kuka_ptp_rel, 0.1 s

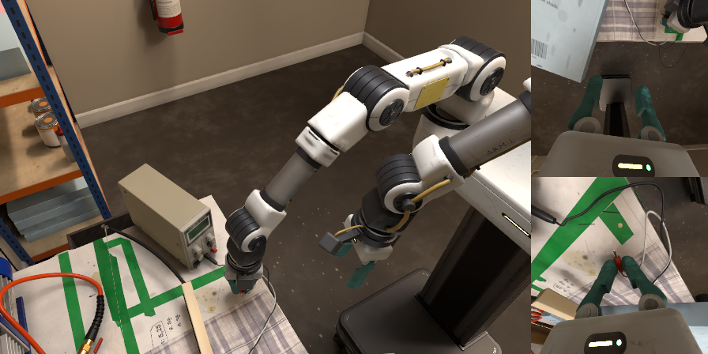R joints -5 75 -2 58 2 41 118, 604 -145 35, 10 0 -99, -91 41 -10, 7. L joints -18 25 7 109 -10 33 17, 470 4 230, 23 -6 -97, -25 -97 0, 46. Torso joints 791. Camera 766 251 823, -33 -60 -73, -87 48 0

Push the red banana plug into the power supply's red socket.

R: PTP_REL {A1 0.67, A2 -1.69, A3 0.67, A4 3.33, A5 -0.57, A6 -3.51, A7 -2.49}
R: GRIP(0.1)
L: PTP_REL {A1 -0.40, A2 1.39, A3 0.20, A4 -1.66, A5 -1.28, A6 -2.34, A7 -1.34}
L: GRIP(33.1)
